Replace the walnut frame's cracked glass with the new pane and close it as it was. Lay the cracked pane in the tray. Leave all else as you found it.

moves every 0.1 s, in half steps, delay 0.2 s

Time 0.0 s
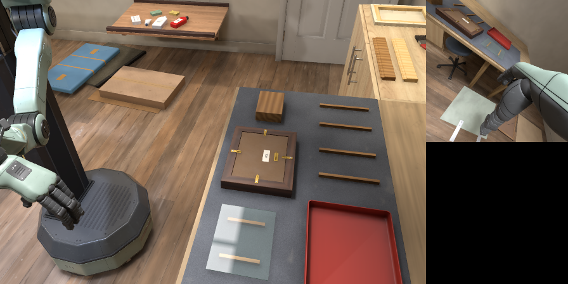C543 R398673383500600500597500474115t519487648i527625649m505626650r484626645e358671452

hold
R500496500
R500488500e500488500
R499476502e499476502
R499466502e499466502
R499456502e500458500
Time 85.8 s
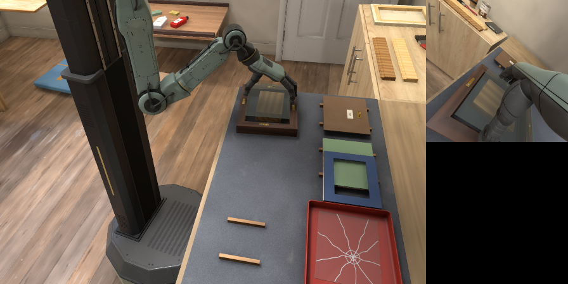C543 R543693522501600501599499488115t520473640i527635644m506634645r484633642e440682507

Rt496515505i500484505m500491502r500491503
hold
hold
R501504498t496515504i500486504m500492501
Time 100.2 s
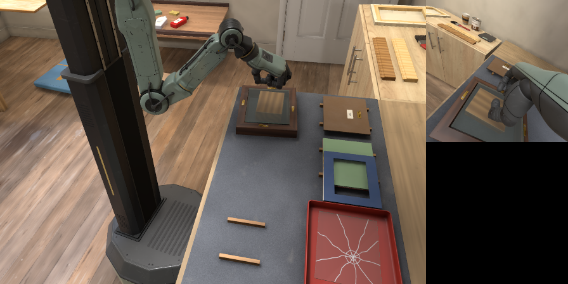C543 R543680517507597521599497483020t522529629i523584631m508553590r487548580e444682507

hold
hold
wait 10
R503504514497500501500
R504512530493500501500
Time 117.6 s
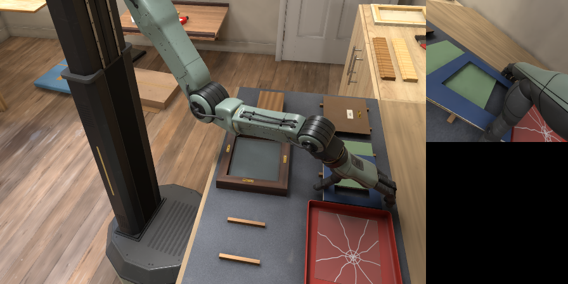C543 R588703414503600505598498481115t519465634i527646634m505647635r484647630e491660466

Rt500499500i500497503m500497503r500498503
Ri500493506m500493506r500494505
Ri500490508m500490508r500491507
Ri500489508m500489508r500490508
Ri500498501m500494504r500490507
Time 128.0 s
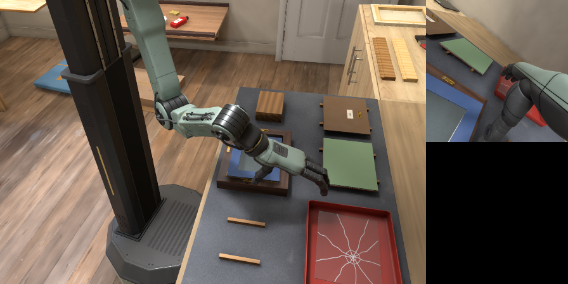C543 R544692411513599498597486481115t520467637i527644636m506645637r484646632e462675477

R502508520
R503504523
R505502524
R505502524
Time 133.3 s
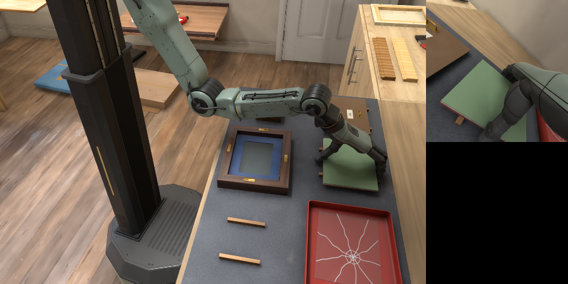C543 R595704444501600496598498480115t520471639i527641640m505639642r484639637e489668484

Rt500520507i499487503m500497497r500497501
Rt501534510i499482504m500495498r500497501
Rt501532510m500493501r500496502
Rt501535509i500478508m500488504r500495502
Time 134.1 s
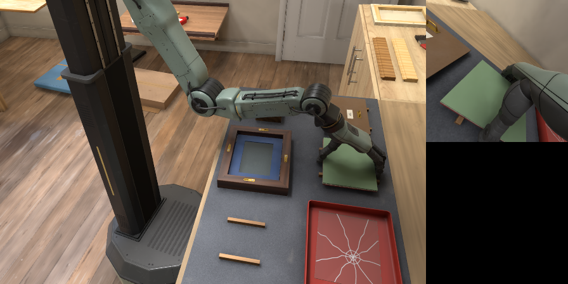C543 R594704444501600496598498480115t520475640i527638641m505636643r483636639e489668484

hold
R500496500
R500488500
R502478501
R502472501
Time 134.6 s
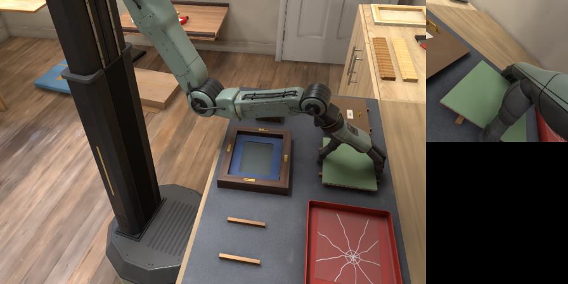C543 R594703444501600496598499480115t521475640i527638641m505636643r484636640e489668484

R500480500
R500492500
hold
R500498500t498534508m501488503r501495502
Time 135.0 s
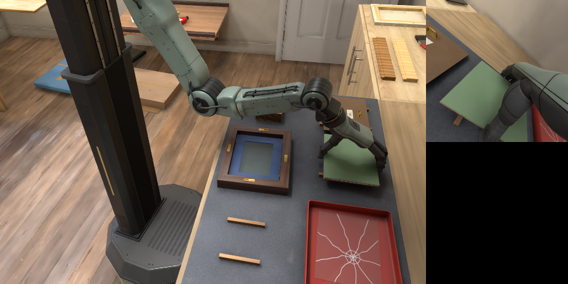C543 R595700444501600496598499480115t521475640i527638641m505636643r484636640e490667484

hold
hold
hold
R480492500
R458482501
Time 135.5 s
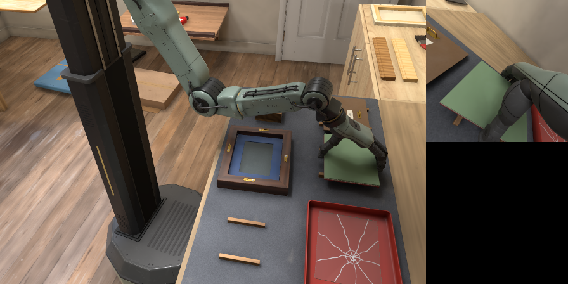C543 R595700444501600496598499480115t520475640i528637641m505636643r484637640e490667484

R437476505
R421472505497498501500
R411476505
R406482505497500501500
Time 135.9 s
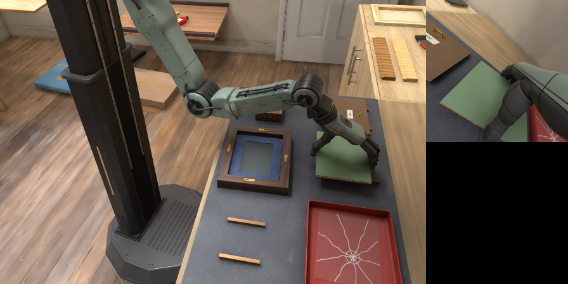C543 R584696445501600496598498480115t520475640i528637641m505636643r484637640e481672486

R404490504
R404496506498500504500
R402500505498500504500
R404500506
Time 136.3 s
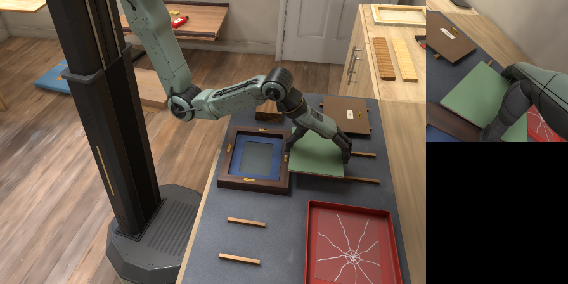C543 R564692446502600493598497481115t520475640i528637641m505636643r484637640e467678491

R404500506498500504500
R404500504
R406500505498498504500
R411500505t500534508m500487502
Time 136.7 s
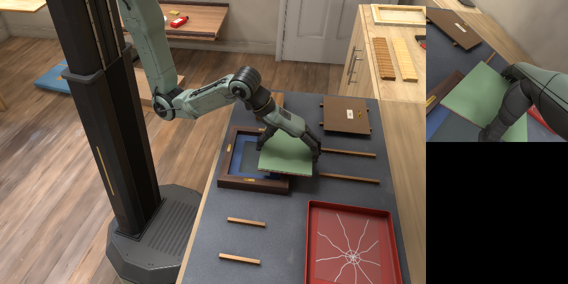C543 R542692447501600492598498481115t519475640i528637641m505636643r484636640e452681499

R430504505499500502500
R454508502
R476506500499500502500
hold
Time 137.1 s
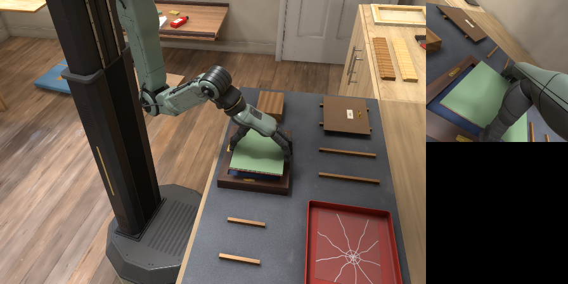C543 R525693448501600491598498481115t520475640i528637641m505636643r484636640e443682507

hold
hold
hold
R499506497
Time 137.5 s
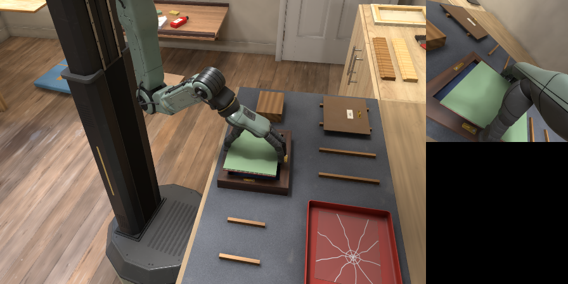C543 R523693448500600490598498482115t520475640i528637641m505636643r484636640e442682507

R499512497499502502500
R501514498
R500512500
R500506500
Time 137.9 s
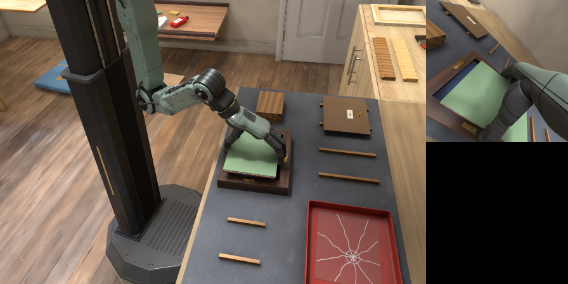C543 R523696448499600490598499481115t520475640i528637641m505636643r484636640e442682508

Rt501534508r499495502
hold
hold
R500500500t501517506i499489504m501494501r500498501
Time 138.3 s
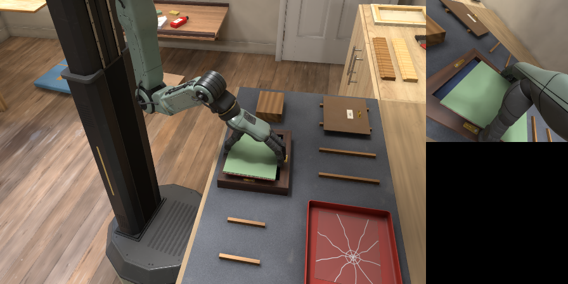C543 R523696448499599490598499481115t520475640i528637641m505636643r484636640e441682508

Rt499500500i501500500m500500501r501500500
Rt499499500i500501500m500501500r500501499
Rt499499499i500500499m500501499r500501499
Rt498499499i500500499m500501498r500501499
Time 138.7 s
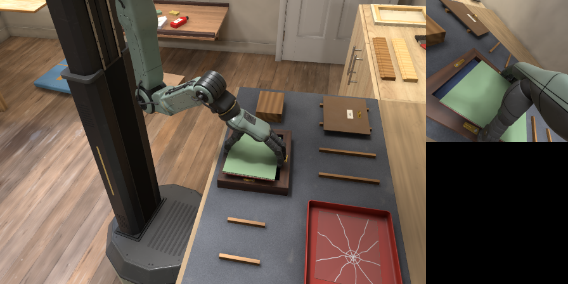C543 R523696448499599490598499481115t522474640i528639641m505637643r484637640e441682508

Rm500502498r500501499
Rt500495497i500504497m500506495r500505496
Rt498494496i500506496m500509494r500507494
Ri500505496
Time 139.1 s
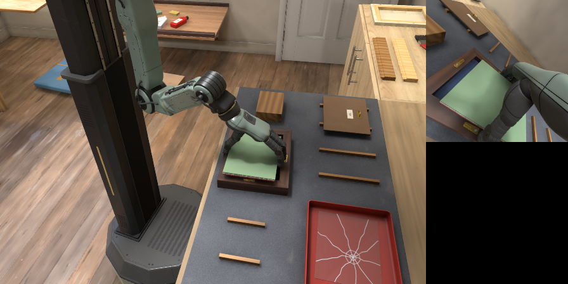C543 R523696448499599490598499481115t520472639i528641639m505638641r484639638e441682508

Rt499499499i500501499m500502499
hold
hold
R499496502504500491500
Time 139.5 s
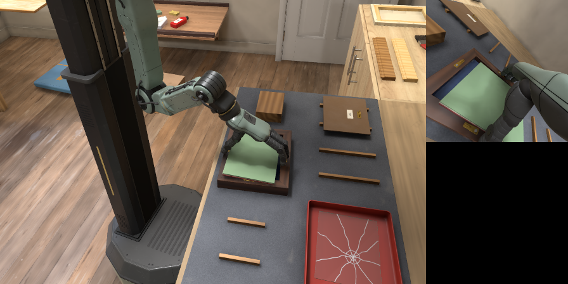C543 R523696448499599490598499481115t518467636i528645636m505645637r484645632e441682508

R498492504507498483500
R498490506510498482500
R498492506510500482500
R506496502
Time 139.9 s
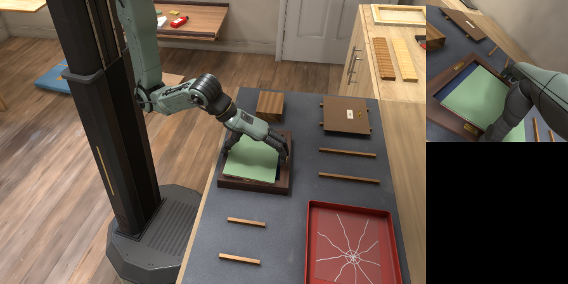C543 R523695449509599495598490481115t518467636i528645636m505645637r484646632e440682510

R514500497
R517502496500500500500
R514502497
R510500498t502500500
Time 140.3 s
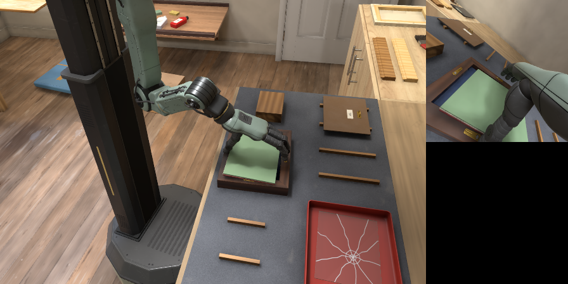C543 R526695449513599497597487481115t518467636i528645636m505645637r484646632e440682510

R507500499
R504500500
R503498499
R497482497t502500500
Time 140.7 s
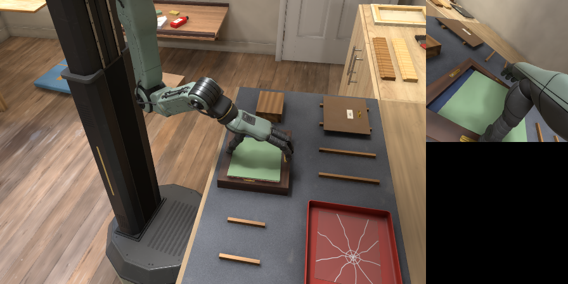C543 R528694448513599497597487481115t519467636i528645636m505645637r484646632e441682509

R496468489t501500500
R513476460
R536494428
R547500411
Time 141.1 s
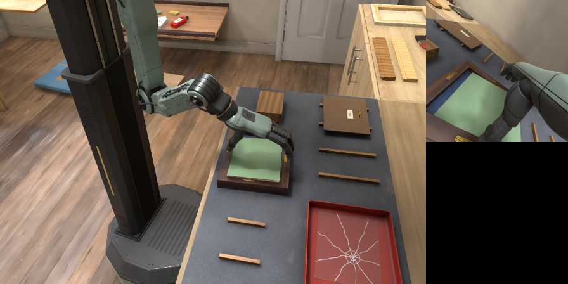C543 R528690444513599497597486481115t520467636i528645636m505645637r484646632e444682504

R550500406
R550500406
R546498413
R538498427
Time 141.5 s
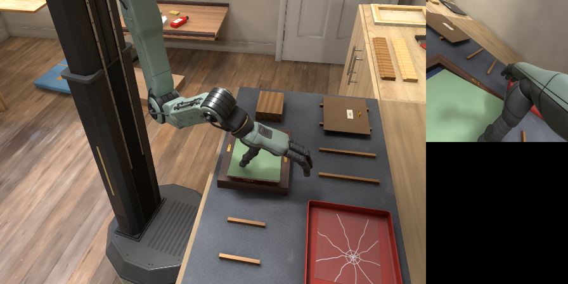C543 R539690424513599498597487481115t520467636i528645636m505645637r484646632e457679487

R528502447
R515518471
R505530493
R502522512
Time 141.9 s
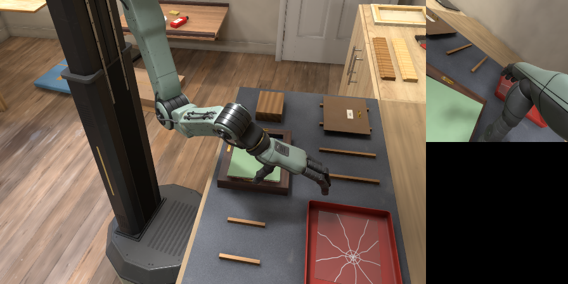C543 R545692412513599498597487481115t520467636i528645636m505645637r484646632e463676478

R502508520
R503504523
R506502522
R506502522
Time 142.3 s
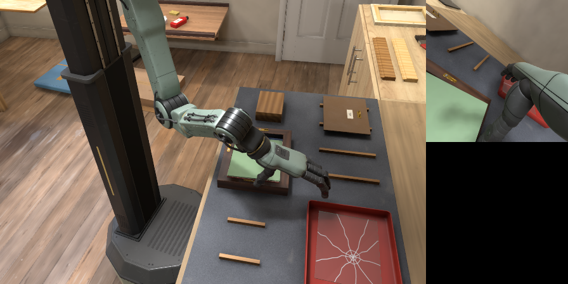C543 R546695415513599497597486481115t519467636i528645636m505645637r484646632e461677481

R504502521
R503500519t501500500
R503500514
R502502512
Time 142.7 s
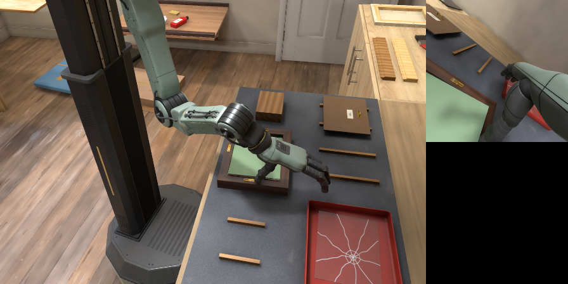C543 R547695420513599497597487481115t519467636i528645636m505645637r484646632e461678484

R502502510
R503500508t503500500
Rt505500500
R501494498
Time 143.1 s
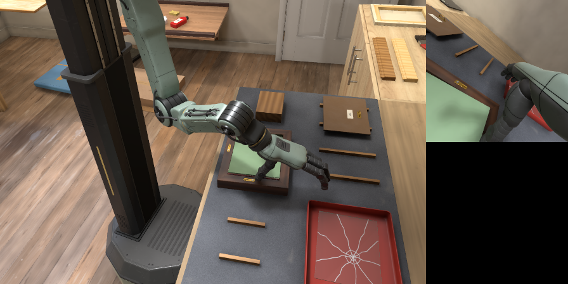C543 R547695421513599497597487481115t516467636i528645636m505645637r484646632e460678485

R499484493t506500500
R499478493
R499478497t502500500
R498486499t500499500
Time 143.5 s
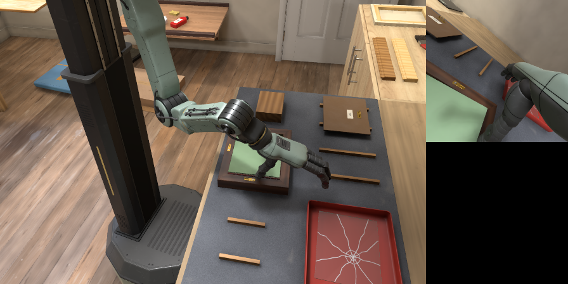C543 R547692420513599497597486481115t520468636i528645636m505645637r484646632e461677483

R500494500t499500499
Rt499500500
hold
hold
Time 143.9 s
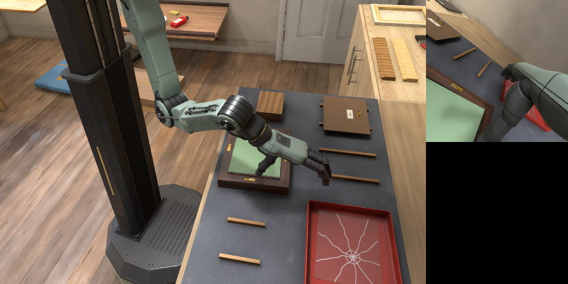C543 R547690420513599497597486481115t520469637i528645636m505645637r484646632e462677483

R485500494
R470502489
R460504487
R462506488
R475516491501500498500
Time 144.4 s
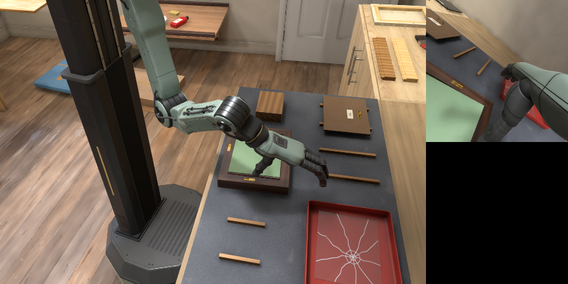C543 R541690418513599497597486481115t520467636i528645636m505645637r484646632e459678483

R490524498
R497518507
R498506514
R498500514
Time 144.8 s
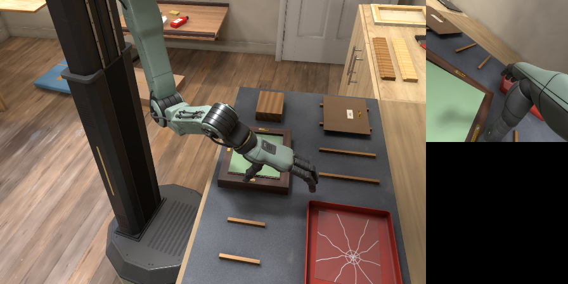C543 R538694418514599497597485481115t520467636i528645636m505645637r484646632e457679485

R497500512
R499500508
R501500507
R502500505
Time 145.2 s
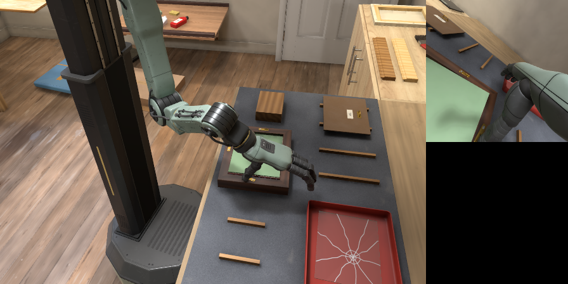C543 R537694420514599497597486481115t519468636i528645636m505645637r484646632e456679487

R500500504
R500500504
R501498503t503499499
R502490501
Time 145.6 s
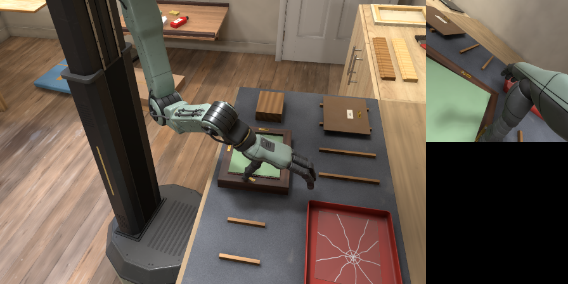C543 R538694421514599497597486481115t518468636i528645636m505645637r484646632e456679488

R506482502
R518486514t501499499
R527496523t501500500
R520510520t501500500
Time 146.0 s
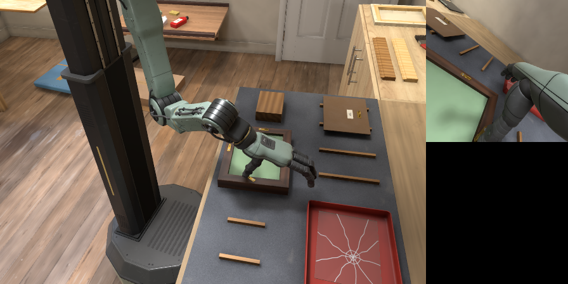C543 R539692422514599497597486481115t519467636i528645636m505645637r484646632e457679487

R509518510
R496514500
R487504494
R484500491
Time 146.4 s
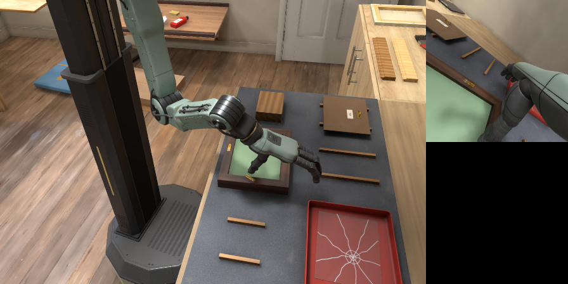C543 R542694426514599497597486481115t519468636i528645636m505645637r484646632e456679489

R486500492
R489500491
R491500490
R494500489
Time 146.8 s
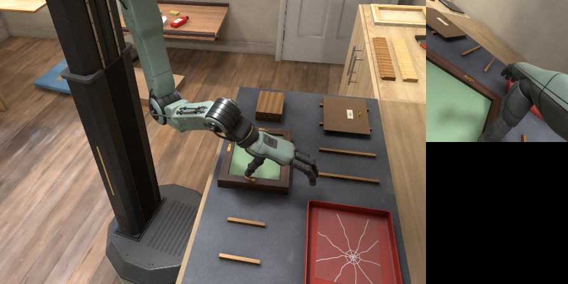C543 R539694424514599497597485481115t520468636i528645636m505645637r484646632e455679489

R498498490
R509484495t499499499
R522472499
R540478498
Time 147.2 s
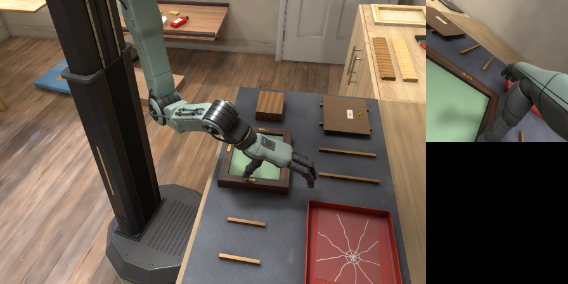C543 R539693422514599497597486481115t520467636i528645636m505645637r484646632e456679487

R550492496t501500500
R535498495
R512498498
hold
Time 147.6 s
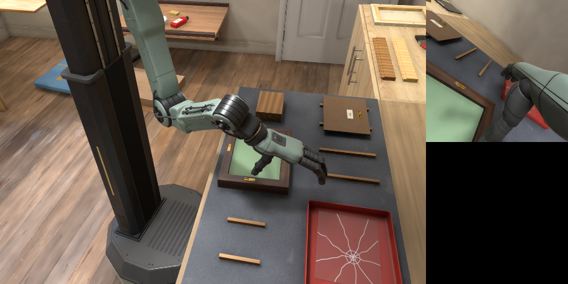C543 R547690421514599497597486481115t518467636i528645636m505645637r484646632e461677483

hold
hold
hold
R511494516499500502500m500501500
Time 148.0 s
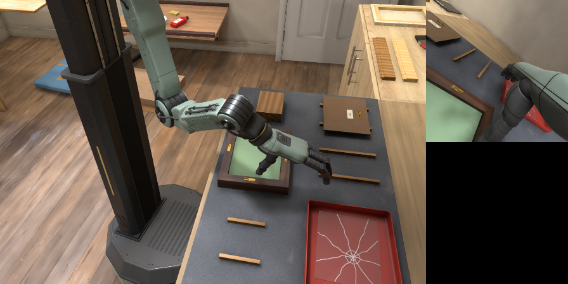C543 R547689421514599497597486481115t519468636i528645636m505645637r484646632e461677483

R524488535
R541492557501500503500t500499500
R555502574500500504500t500498499i500501499m500501499r500501499
R562506584
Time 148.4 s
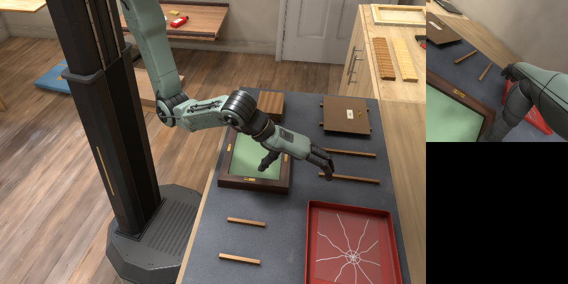C543 R551688426513599497597487481115t519467636i528645636m505646637r484646632e463677485

R564504584499498502500
R562504584501498503500
R562504584500500504500r500501500
R562504584
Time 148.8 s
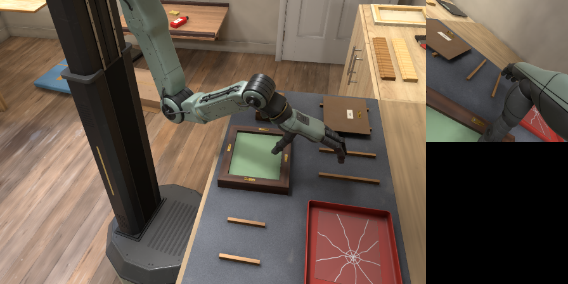C543 R565689444510599497598490481115t519465635i528646635m505646636r484646631e468677490

R561504585499500502500
R561506585501500503500
R564506584501500503500
R562508584499498502500
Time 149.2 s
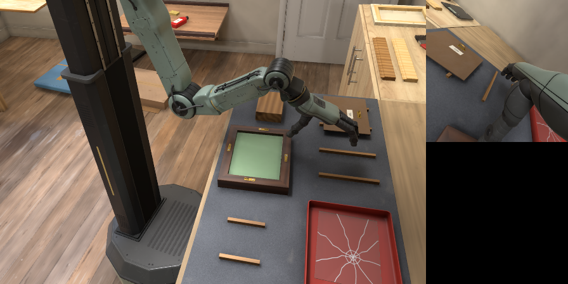C543 R578690463507600496598493481115t519465635i528646635m505646636r484647631e475676495

R562510584499498502500
R562510584501500503500
R562510584501500503500
R560514583501500503500
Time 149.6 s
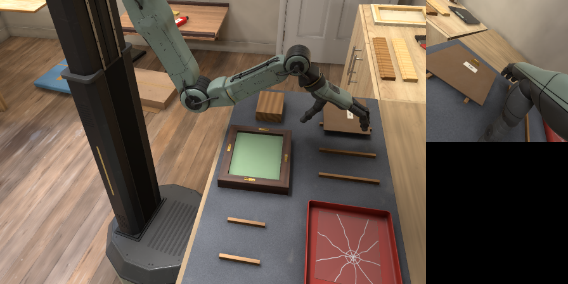C543 R592692482504600496598495481115t519465635i528646635m505646636r484647631e484673500

R556518577499500502500
R542522560
R527524538500500500500
R513514516
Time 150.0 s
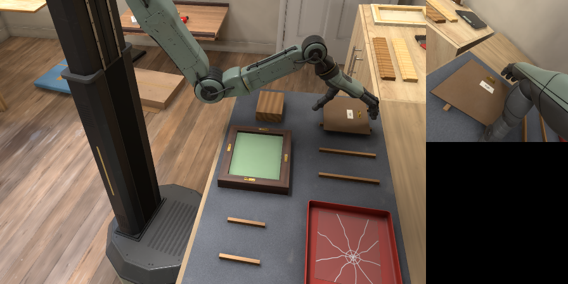C543 R605696499501600496598498481115t519465635i528646635m505646636r484647631e493668506

R503504503
hold
hold
hold
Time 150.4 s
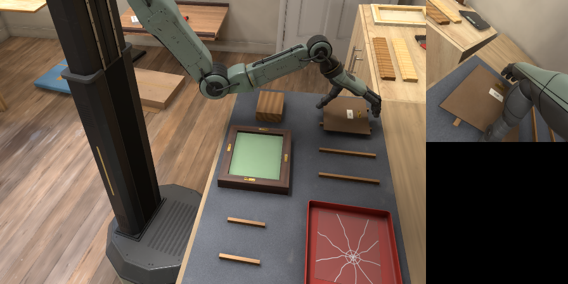C543 R608699503501600496598498481115t519465635i528646635m505646636r484647631e494668507

R501512498500498500500
R501524498
R500528500
R500524500
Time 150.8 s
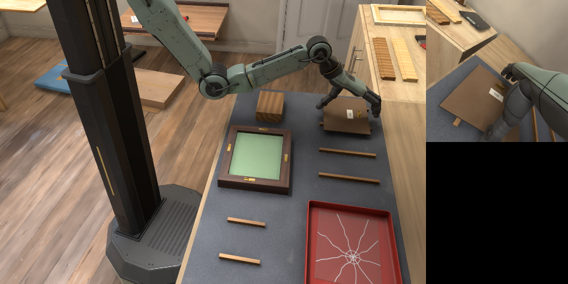C543 R608700503501600496598498482115t519465635i528646635m505646636r484647631e494668507

R500516500
hold
hold
Rt500502501i500499501m500498502r500497502
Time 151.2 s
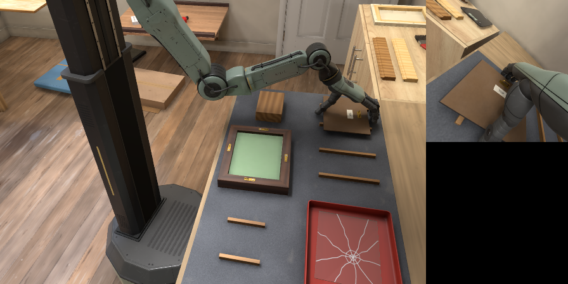C543 R608705503501600496598498482115t519465635i528646635m505646636r484647631e493669507

Rt501506503i500496504m500494504r500493505
Rt501509505i500492506m500491506r500491507
Rt500507505i500490507m500490507r500490507
Rt500496497i500494504r500495503
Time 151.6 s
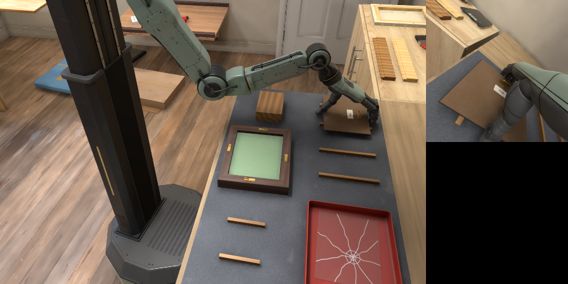C543 R608705503501600496598498482115t520470638i528641639m505639641r484640638e493669507

Rt500507503i499494502m500500499
Rt500523509i499488503m500498498r500497501
Rt501536512i499483504m500495498r500495502
Rm500493501r500494502
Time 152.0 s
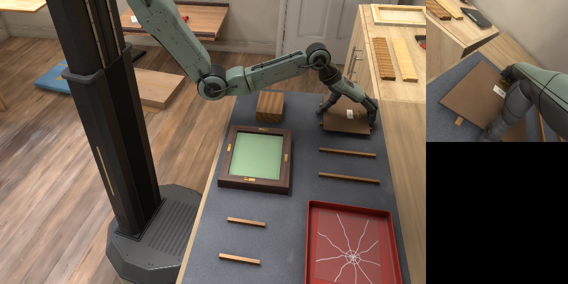C543 R608705503501600496598498482115t520473640i527638640m505637642r484637639e493669507

Rt501535508i500478508m500487504r500493502
hold
hold
Rt499533508i500477507
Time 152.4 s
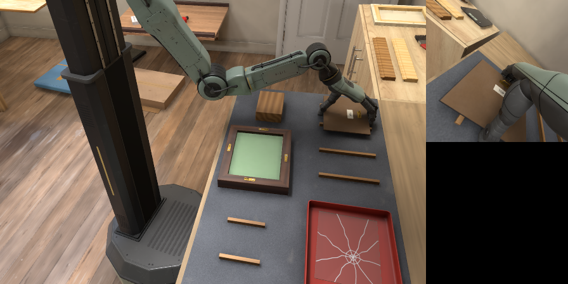C543 R608705503501600496598498482115t521475640i527638641m505636643r483636639e493668507

hold
hold
R500496500t498533508i500478507r501493502
R500488500
R500478500
